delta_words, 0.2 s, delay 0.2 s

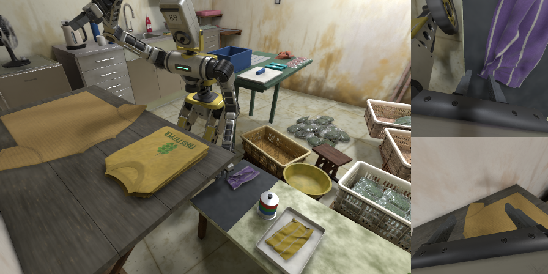R -544 103 978, -75 46 -47, -54 -1 84, 110. L 106 968 978, 0 100 0, 57 -1 -82, 36. Base. Camera 1003, -1 56 83, 100 2 0

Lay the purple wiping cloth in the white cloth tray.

R right 0 L right 57 up 33 away 12 ccw 2 close 13 B500500500
